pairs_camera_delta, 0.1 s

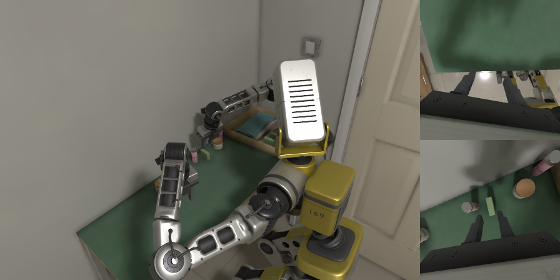R -14 14 1385, -15 64 75, 78 -39 49, 32. L -93 202 970, 1 79 61, 83 -35 43, 61. Base. Camera 886, -6 -83 -56

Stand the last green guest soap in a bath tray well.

R: position x=-4 y=+5 z=+13 rotation rx=+0.5 ry=+0.0 rz=+0.0 | L: position x=+0 y=+0 z=+0
